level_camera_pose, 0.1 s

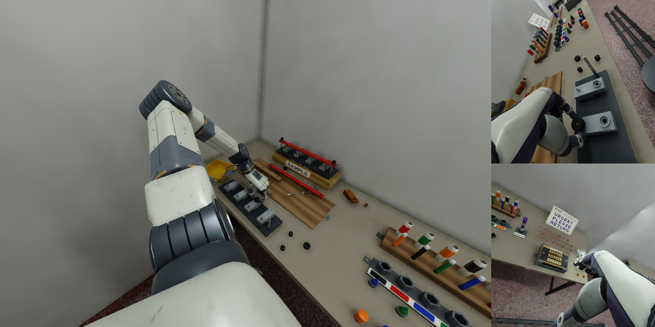R 463 176 -430, 0 100 0, 92 0 40, 96, tips 15 -12 123, 21 106 124, 4 106 125, -13 107 122, -28 104 102. L 53 558 500, 0 100 0, -87 0 50, 16, tips 15 -25 124, 15 -67 125, 7 -45 64, -11 -42 56, -22 -42 51. Base. Head 67 36. Camera 609, 0 59 81, 100 0 0
R616544143500600500592500540096t500500500i500500500m500500500r500500500l500500500 L513639375500600500413500550016t500500500i500500500m500500500r500500500l500500500 B500500500 E500500

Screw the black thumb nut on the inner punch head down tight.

L513639375500600500413500550017t500501500i500499500m500502507r501502504l500502503
